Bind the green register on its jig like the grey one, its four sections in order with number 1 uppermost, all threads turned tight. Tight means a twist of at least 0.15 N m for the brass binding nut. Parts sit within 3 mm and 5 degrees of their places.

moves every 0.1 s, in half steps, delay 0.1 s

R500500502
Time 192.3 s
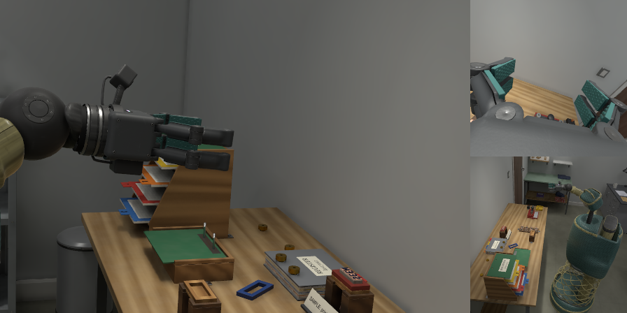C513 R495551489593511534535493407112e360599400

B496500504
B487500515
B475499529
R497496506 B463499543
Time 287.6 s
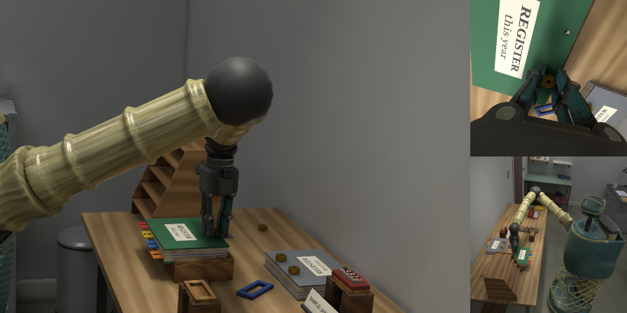C513 R497640674499600500593501536022e502543561

R500500500500590498500
R500500500500608500500e471452519
R500500500498612500500
R500500500498612500500
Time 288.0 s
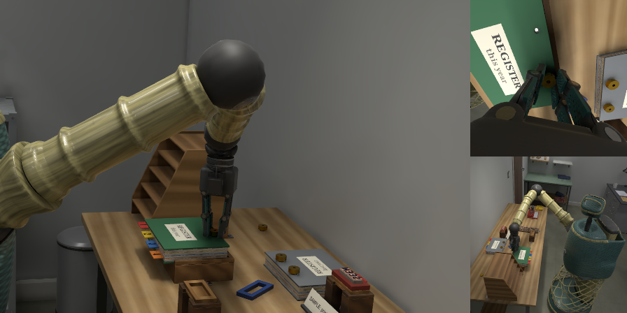C513 R497640674499600500592501461022e497534564

R500500500498612498500
R500500500498610498500
R498500500498604498500
R498500500498582498500
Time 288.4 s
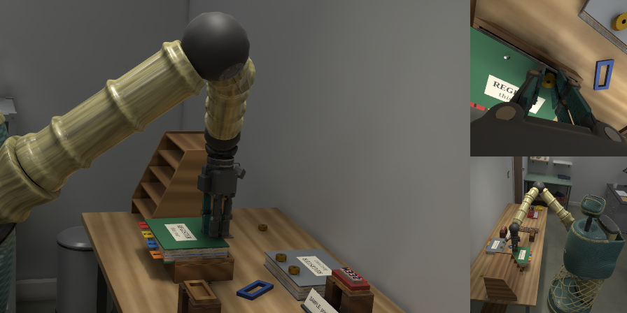C513 R497640674500600501536501407022e489524569

R498500500498560500500
R498500500500548500500
R498500500500546500500
R498500500498546500500
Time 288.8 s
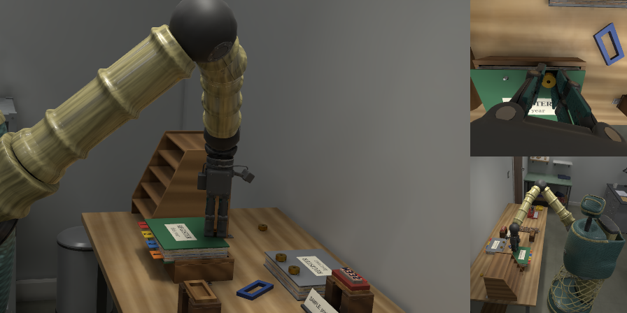C513 R497640674500600501495501400022e485518573

R498500500498546500500
R498500500500548500500
R498500500500546500500
R498500500498546500500
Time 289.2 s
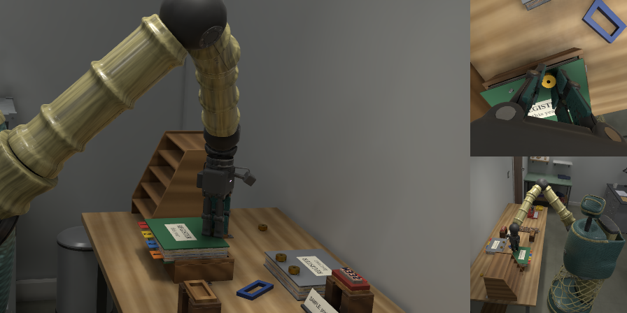C513 R497640674500600501461500408022e480513577

R498500500498546500500
R498500500498548500500
R498500500500548500500
R498500500500546500500
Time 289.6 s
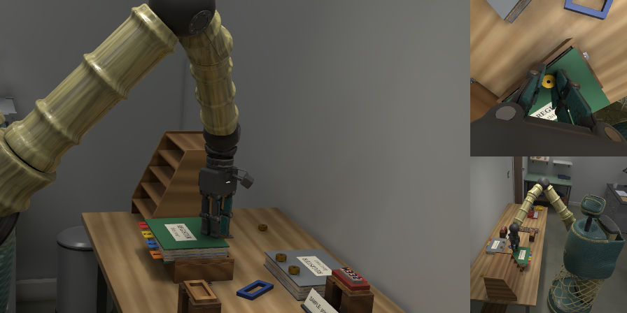C513 R497640674500600500435500424022e476510581

R500500500498544500500
R500500500498534500500
R500500500500496500500
hold
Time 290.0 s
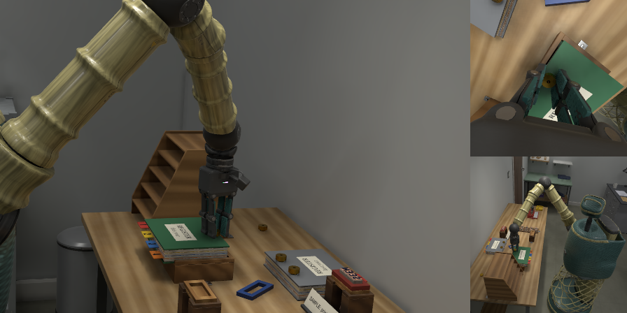C513 R497640674500600500420500440022e472506584

R500500500
hold
hold
R500500500500510500500
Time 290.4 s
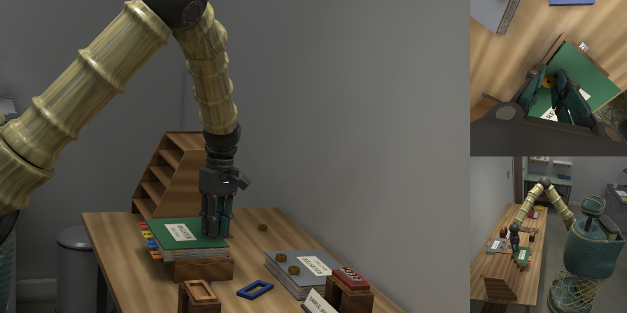C513 R497640674500600500422500438022e472507584

R500500500500520500500
R500500500500518500500
hold
hold
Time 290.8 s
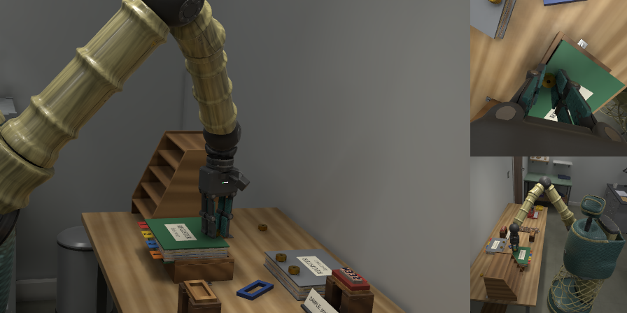C513 R497640674500600501417500445022e471506585

R500500500500502500526
hold
hold
hold
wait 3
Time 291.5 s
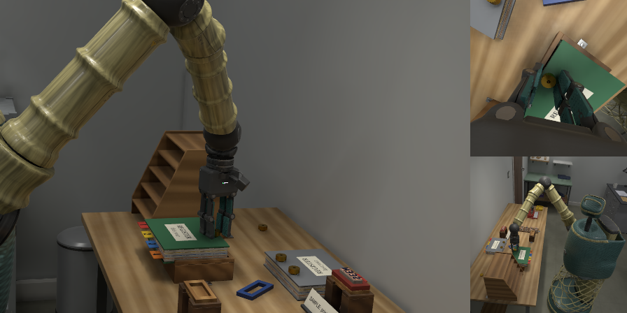C513 R497640674500600501416500445043e471506585

hold
R498496500
R498478500
R500458502
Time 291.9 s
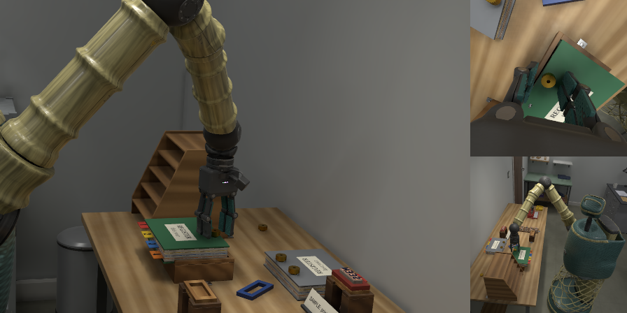C513 R497640674500600501416500446048e470506585

R507448511500496498500
R518454520503492494500
R533472538505486491500
R546488552506480487500
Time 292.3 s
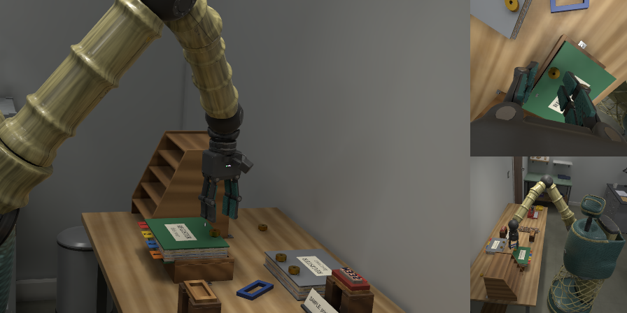C513 R500630677503600502418503442048e468503582

R558498566508474485500
R565500575510472483500
R567500577512470481500
R567500579513470479500
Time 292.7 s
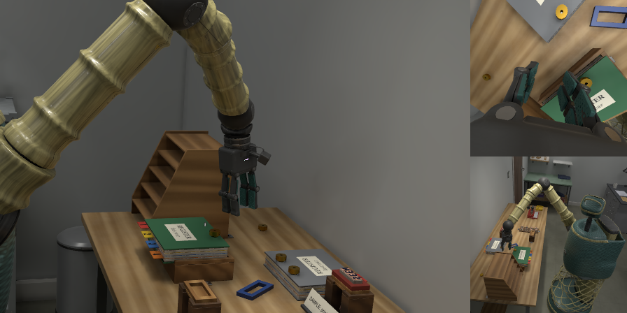C513 R515629693514598511434517427048e474509590

R567500579513470479500
R567500579510470481500
R562504584508468485500
R551510591503466488500
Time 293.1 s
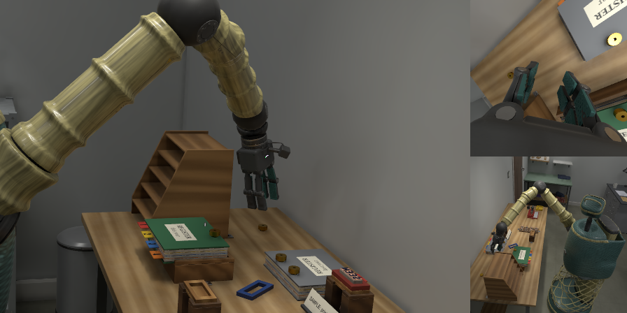C513 R527629707522595520452528417048e478515596

R529518592496468498500e534560563
R507522592487470504500e531568574
R495526588483472510500e526576582
R489528583480474512500
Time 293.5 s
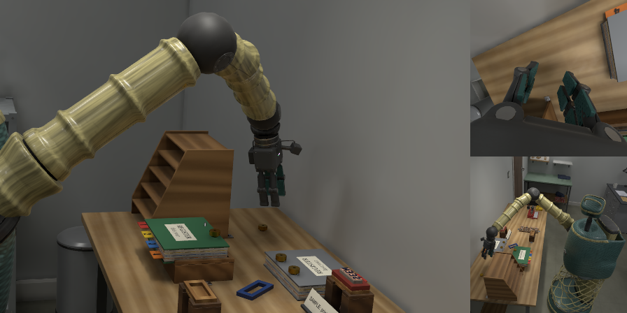C513 R533633727517597519473523406048e486528609

R488528581480474514500
R486530579480474514500
R487544569482478512500
R491558555487482508500
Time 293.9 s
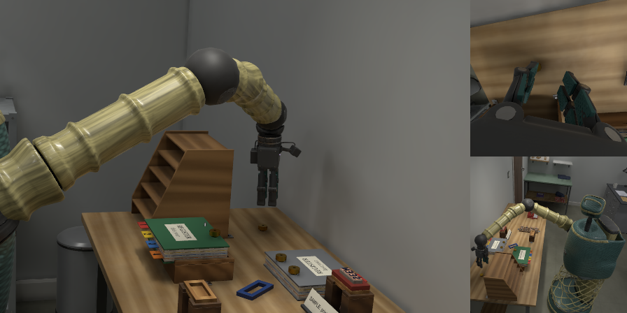C513 R531641745503600504492504400048e489551634

R494562535491488505500
R498558516
R499544504
R500530500500500500500
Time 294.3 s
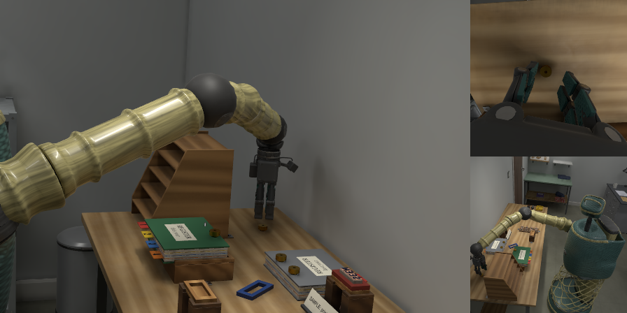C513 R530653750500600500497500400048e489561642

R500516500
hold
R498498500
hold
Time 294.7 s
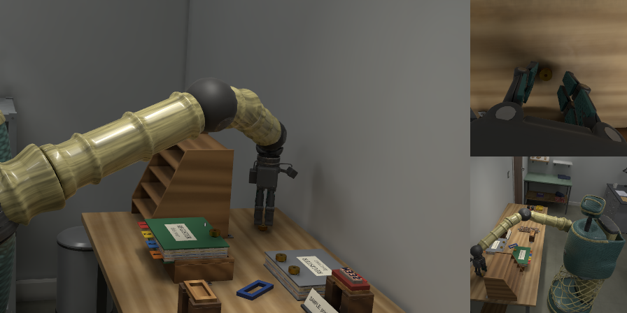C513 R530655750500600500497500400048e489563643

hold
hold
R501514506
R503528510
R501532508
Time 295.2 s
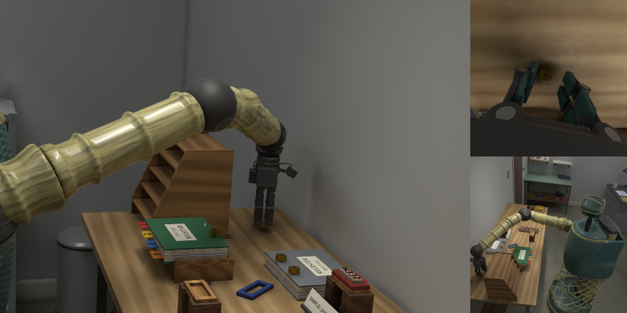C513 R530656751500600500497500400048e489563643

R502524502
hold
R500502500
R500500500500500500460
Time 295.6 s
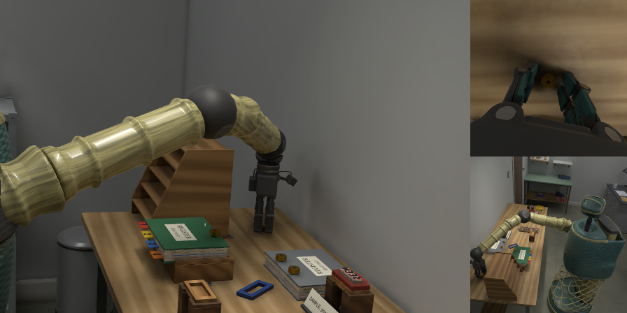C513 R531661752500600500497500400048e490567645

R500500500500500500460
R500498500500500500460
R498500500500500500477
R498496500
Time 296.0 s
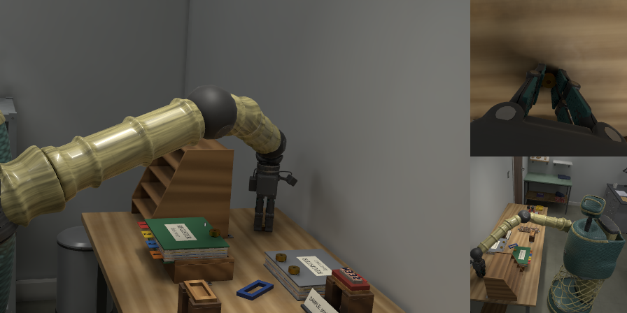C513 R531661752500600500497500400022e490567645

R500478500
R500454500
R501424496e487456490
R502408488500498500500
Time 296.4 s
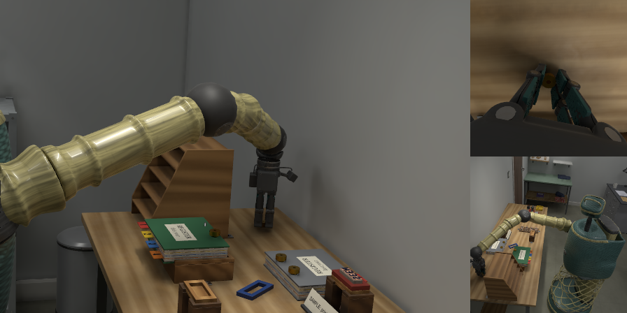C513 R531656752500600500497500400022e489565644

R502406470500486500500
R505418448500472500500
R510436423500466500500
R510454406500466502500
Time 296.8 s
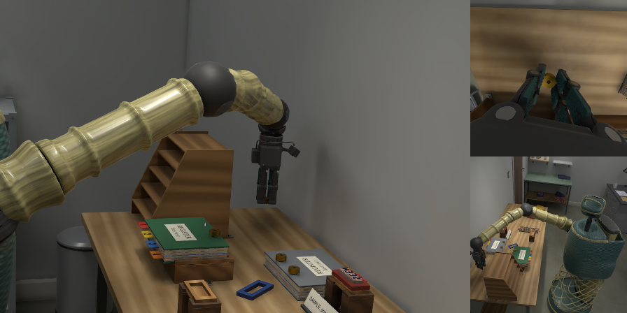C513 R531637745501600500508500400022e489552636

R509470396498466502500
R505480396498466502500
R488486402498466502500
R465488409500466502500
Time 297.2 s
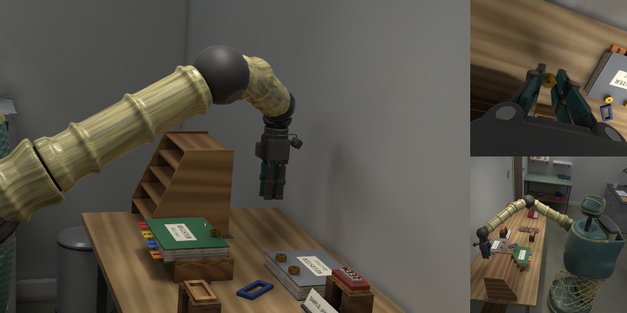C513 R532630724501600500533500405022e495543614

R439492424500466500500
R417496435498466500500e495464431
R406498444498466502500e491466442
R404500448498466502500
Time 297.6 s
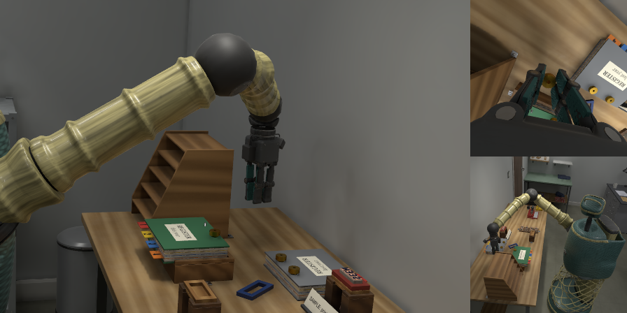C513 R521628708501600501555500417022e496535595

R408502448498466502500
R411502453498466502500
R422500460500466502500
R438500468500466502500
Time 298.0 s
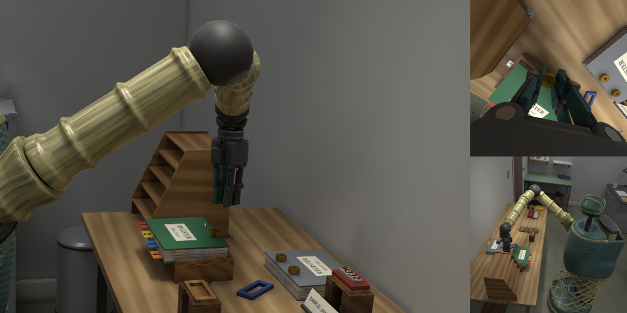C513 R501628697501600500574499433022e494530584

R457502476500466502500
R473502487498462502500
R485500494498442502500
R494500499500420502500
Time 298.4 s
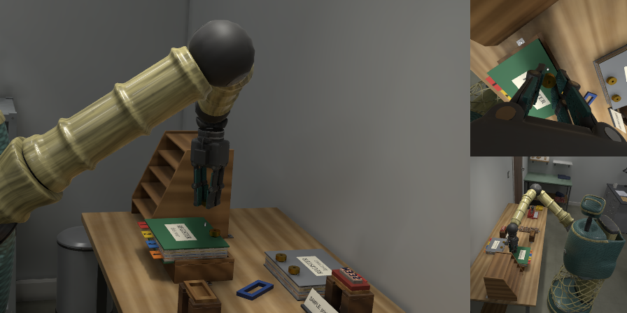C513 R490628692501600500592500460022e495532578

R500502500500408502500
R502500500500412500500
R500498502500444500500
R498500502500480500500
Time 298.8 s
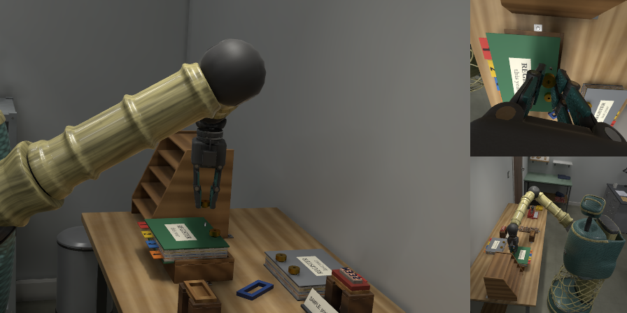C513 R490628692500600500598500521022e500539576

hold
hold
R502514502
R503530504
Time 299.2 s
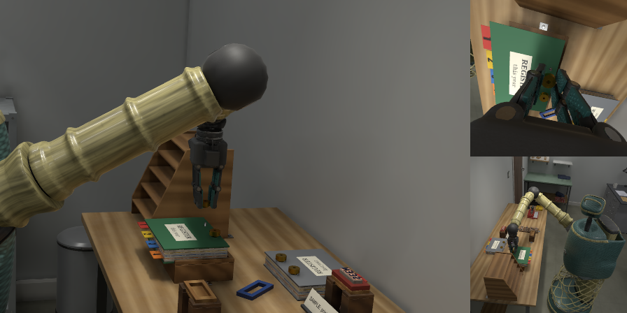C513 R490628692500600500597500525022e501539576

R505536507
R503532504
R500524502
R500518500
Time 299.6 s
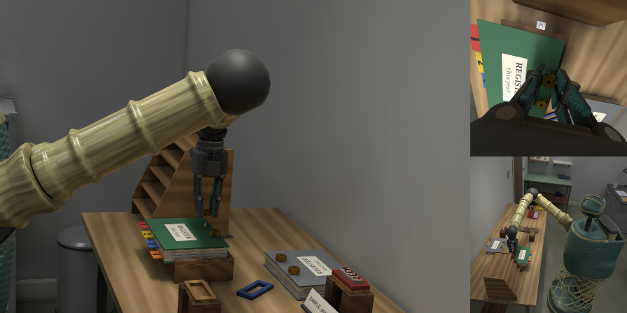C513 R491635693500600500597500525022e502542579

R500512500
R500510500
R500508500
R500506500
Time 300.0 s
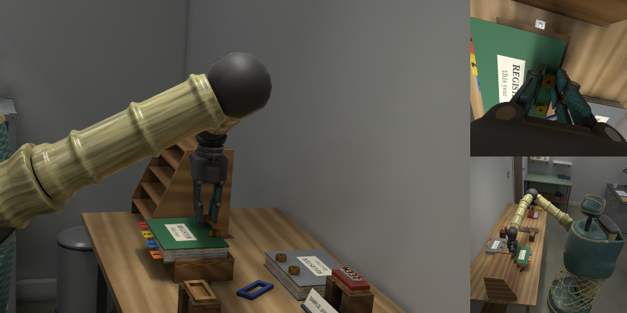C513 R491638693500600500597500525022e503543579

R500506500
R500506500
hold
hold
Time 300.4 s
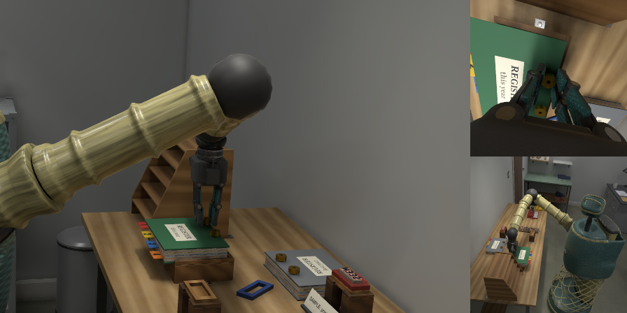C513 R491640693500600500597500525022e503544580

R500502500500542500500
R500502500500588500500
R498502500500608498500
R498502500500610498500
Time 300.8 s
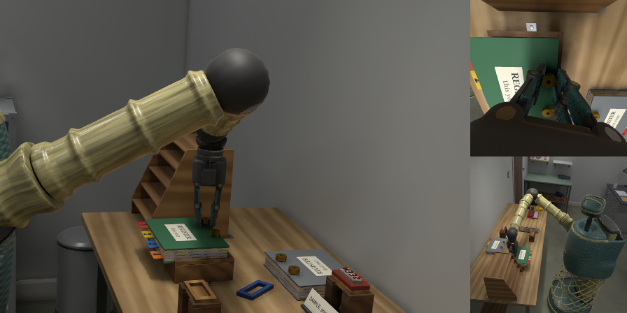C513 R491640693500600500600500494022e501540581

R498502500500612500500
R498502500500612500500
R498502500498612500500
R498502500498612500500
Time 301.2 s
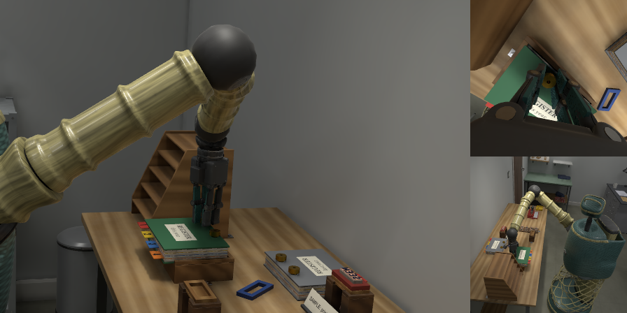C513 R491640693500600501555501416022e492528585

R498502500498612498500
R498502500498612498500e441442539
R498502500498612500500
R498502500498610500500
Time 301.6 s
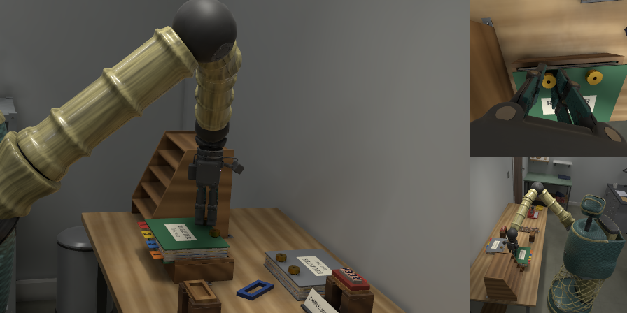C513 R491640693500600501475501403022e481517592

R500502500498610500500
R500502500498612500500
R500502500498612500500e422454557
R500502500498606500500
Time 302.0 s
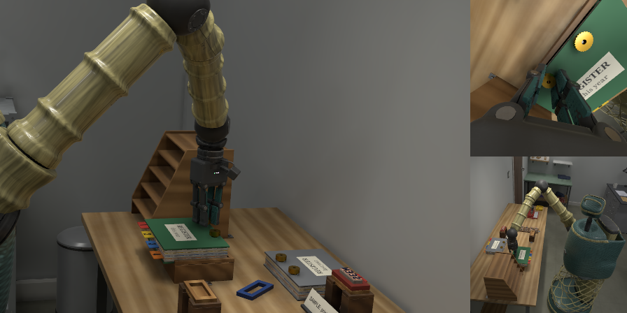C513 R491640693500600501417500444022e471509599

R500502500498570498500
R500502500498526500500
R500502498498504500500
hold
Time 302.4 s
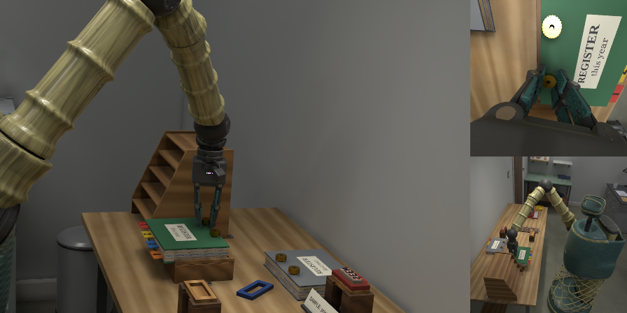C513 R491640693500600501400500493022e460503607

R500500500500500500500
hold
hold
hold
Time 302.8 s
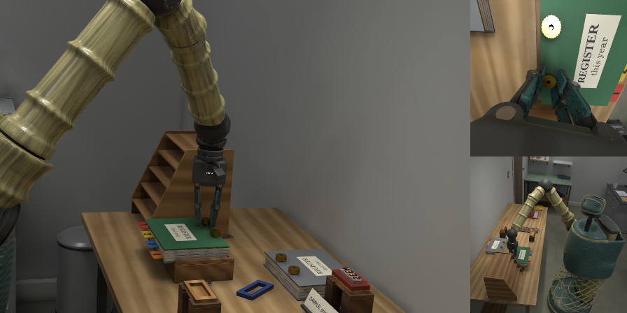C513 R491640693500600501400500493022e460503607

R500500500500498500512
hold
R500500500500500500500
hold
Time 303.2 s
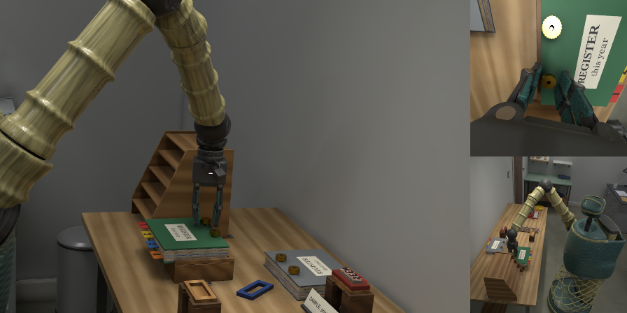C513 R491640693500600501400500493034e461503607

R498498502500498500500
R498498500498468500500
R500500500498424500500
R502500498500400500500
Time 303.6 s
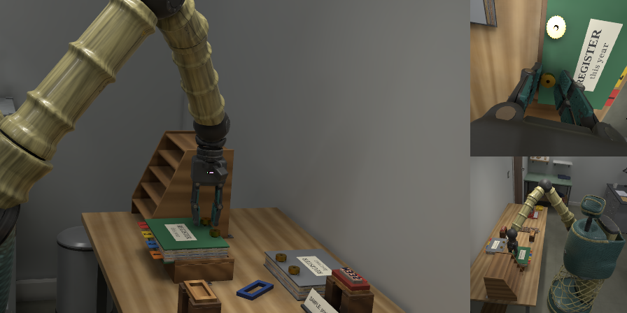C513 R491640693500600499406500467034e465506604

R502500498500394500500
R498498500500392500500
R498500502500394502500
R500500500500394502500
